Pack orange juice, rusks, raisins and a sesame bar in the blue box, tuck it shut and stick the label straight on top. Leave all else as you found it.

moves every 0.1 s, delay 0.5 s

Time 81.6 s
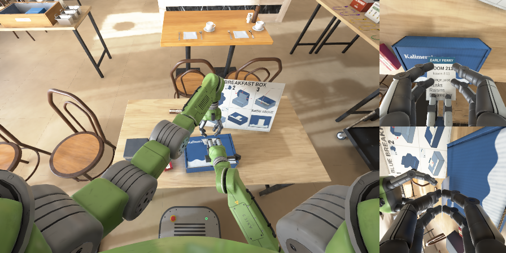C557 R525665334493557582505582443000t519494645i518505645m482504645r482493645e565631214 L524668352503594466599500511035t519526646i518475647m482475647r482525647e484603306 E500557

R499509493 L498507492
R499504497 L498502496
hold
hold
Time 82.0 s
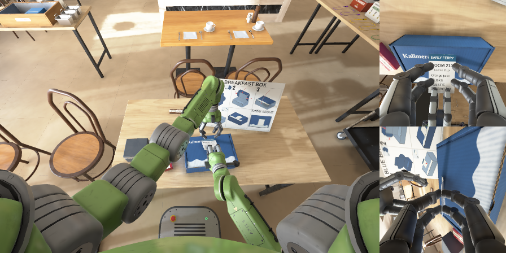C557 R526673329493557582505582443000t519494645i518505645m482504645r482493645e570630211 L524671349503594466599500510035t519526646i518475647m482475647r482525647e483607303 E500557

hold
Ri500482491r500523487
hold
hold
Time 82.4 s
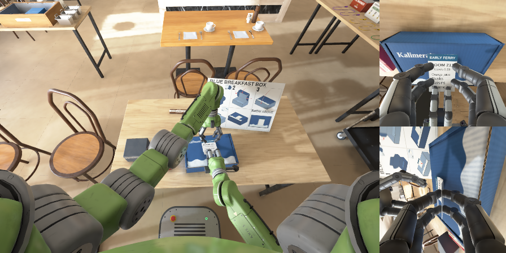C557 R526677327493557582505582443000t519494645i518505645m482504645r482493645e571630211 L524674346504594466600500510035t519526646i518475647m482475647r482525647e482609302 E500557

hold
L499507491
L499515484499499500500
L499518485
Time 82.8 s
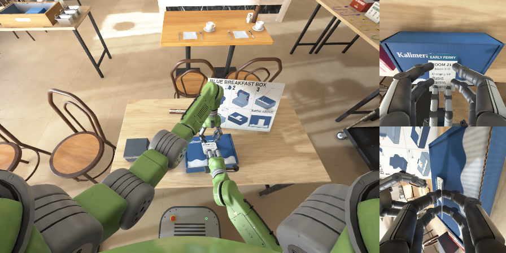C557 R526677327493557582505582443000t519494645i518505645m482504645r482493645e571630211 L524674346504594466600500510035t519526646i518475647m482475647r482525647e482609301 E500557

L500516491500500500500
L500515495
L499511498
L498508499
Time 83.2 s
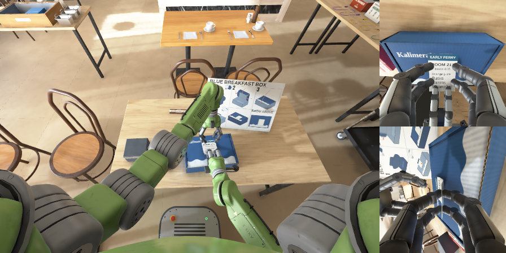C557 R526677327493557582505582443000t519494645i518505645m482504645r482493645e571630211 L524676344504594466600500510035t519526646i518475647m482475647r482525647e481612299 E500557

L498508499t500497500i500504500m500505499r500495499
Lt500492499i500511498m500513497r500487497
Lt500487497i500519495m500519494r500481494
Lr500485495
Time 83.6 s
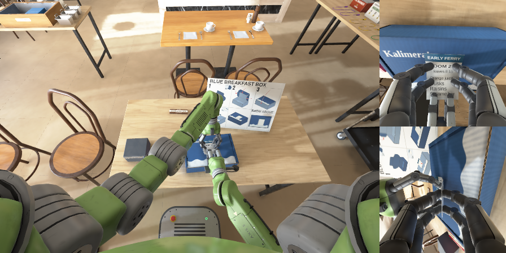C557 R526677327493557582505582443000t519494645i518505645m482504645r482494645e571630211 L524681341504594466599500510035t519526646i518475646m482475647r482525647e481614298 E500557

Lt501493499i500506499m500503499r500497499
Lt501509503i500486505m500484505r500516505
Rt500514493i500483492m500483492r500521488 Lt501513504i500484505
Rt500506497i500492497m500492497r500510495 Lt501514504i500485504
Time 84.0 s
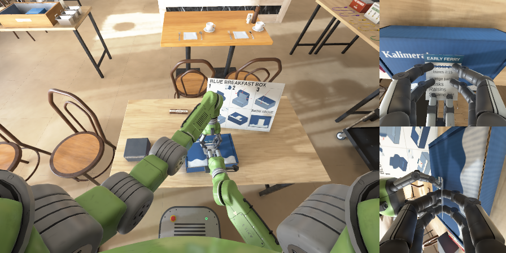C557 R526677327493557582505582443000t519494645i518505645m482505645r482494645e571630212 L525682342504594467599500510029t518523646i518478645m482482645r482518645e482615299 E500557

Rt500499500i500501500m500499500r500499500 Lt501514504i500486504
Rm500501500 Lt501514504i500486504m500495501
Rt500499500i500502500m500502500r500498500 Lt501514504i500486504
Rt500498500i500502500m500503500r500498500 Li500486503m500498500
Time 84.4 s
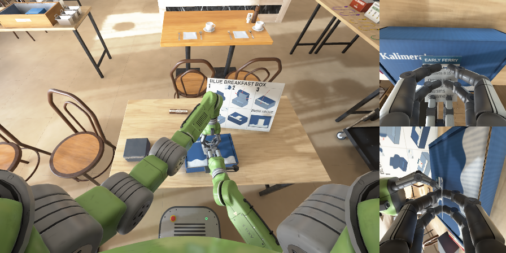C557 R526677327493557582505582443000t519494645i518505645m482505645r482494645e571630212 L525682342505594467599499510014t518517644i518487643m482484645r482516645e481615298 E500557

Rt500496500i500504500m500504500r500496500 Lt501512503i500486503m500501500
Rt500490500i500511500m500513500r500490500 Lt501512503i500486503
Rt500485501i500516501m500521500r500485501
Rm500522500 Lt501512502i500488503
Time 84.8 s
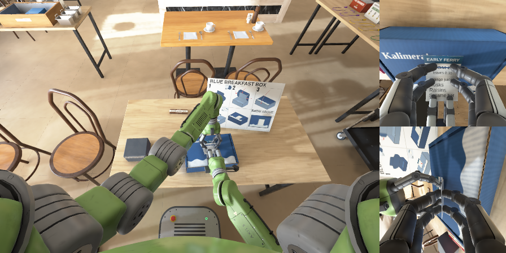C557 R526677327493557582505582443000t519492646i518507646m482506646r482492646e571630212 L525682342504594467599499510026t518522646i518480645m482475647r482525647e481615298 E500557

Rm500518499 Li500488503
Ri500504500m500511499
Ri500502500
R499499496m500503500 Lt500508502
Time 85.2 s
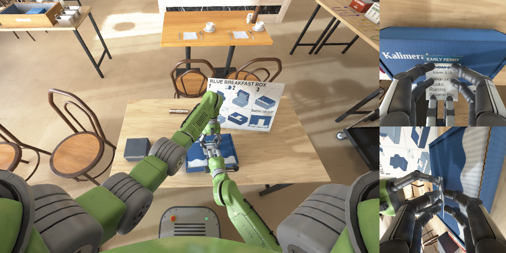C557 R526677327493557582505582443012t519485646i518513646m482513646r482486646e571630212 L525682343505594467599499510033t519525647i518476646m482475647r482525647e481615298 E500557

R500499493m500501500 Lt500507502
R500500490m500499500 Lt500506502
R500500489i500499500m500498500 Lt500505501i500489503
R501500487m500497500
